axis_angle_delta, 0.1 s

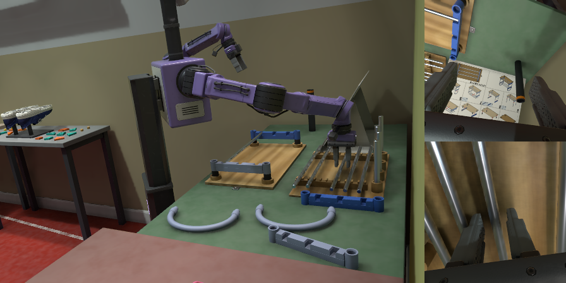R 548 -389 31, -1 0 -100, -74 68 1, 31. L 424 276 372, 32 -22 -92, 56 83 0, 94. Base. Camera -214 -1535 543, 23 94 -27, 96 -27 -12

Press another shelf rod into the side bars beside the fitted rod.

right position: 0.0 0.0 -1.7; rotation: 0.05 -1.00 0.08 0.5
left position: 0.0 0.0 0.0
base: 0.0 0.0 0.0
